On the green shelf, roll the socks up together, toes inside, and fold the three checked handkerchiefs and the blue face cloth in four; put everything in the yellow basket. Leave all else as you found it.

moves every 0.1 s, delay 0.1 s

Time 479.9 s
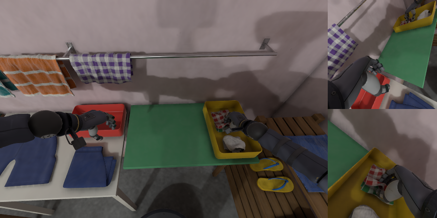C550 R587665363499598521494479598023t515528624i521566625m504566625r488567622l472568610e623597261 L445627327505600507441509420044t515483624i521424625m504424625r487424621l472422609e368550261 E500550

R501499497495500500500t500493500i500506500m500506500r500506500l500507500
R500498498495500500500t500497500i500503500m500503500r500503500l500503500
R500497498496500499500t500495500i500506500m500506500r500506500l500505500
R500496497496500500500t500497500i500503500m500503500r500503500l500503500
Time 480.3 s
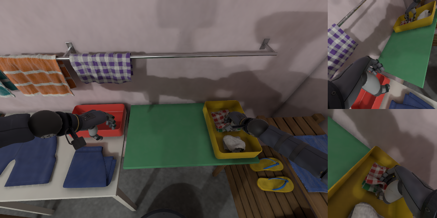C550 R587665362499599514494486599034t515522624i521571625m504572626r488572622l472574610e624594263 L445627327505600507441509420044t515483624i521424625m504424625r487424621l472422609e368549261 E500550

R500493497496500500500t500496500i500504500m500504500r500504500l500504500
R500489497t500497500m500503500l500503500
R500487497499500500500i500502500
R499484497498500500500t500498500r500501500
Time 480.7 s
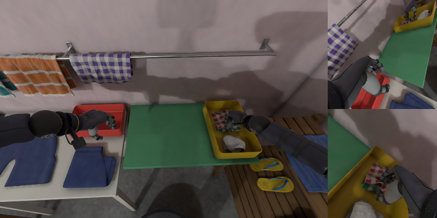C550 R587661360500600509494491599043t515518624i521576625m504576626r488576622l472579610e625591264 L445627327505600507441509420044t515483624i521424625m504424625r487424621l472422609e368549261 E500550

R498481496499499500500i500501500
R497478495
R496475494502498500500
R494472494503496500500
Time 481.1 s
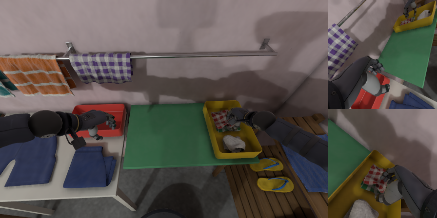C550 R587653358500600508493492599046t515517624i521577625m504577626r487577622l472579610e628587263 L445627327505600507441509420044t515483624i521424625m504424625r487424621l472422609e368549261 E500550

R492470493504496500500
R490468493504496501500
R486468492503495501500
R483468493503495501500
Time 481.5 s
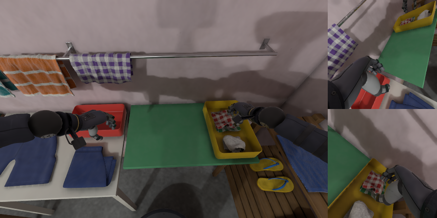C550 R583640356499599514488486598046t515516624i521577625m504577626r487577622l472579610e632581260 L445627327505600507441509420044t515483624i521424625m504424625r487424621l472422609e368549261 E500550

R481469493504495501500
R479469492504495501500
R478469492503495501500
R479470492503495501500
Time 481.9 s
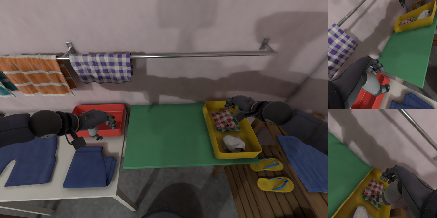C550 R575626352496598519480480596046t515516624i521577625m504577626r487577622l472579610e634577259 L445627327505600507441509420044t515483624i521424625m504424625r487424621l472422609e368549261 E500550

R483475494503496500500e502492503
R489482496502497500500
R494491498
hold
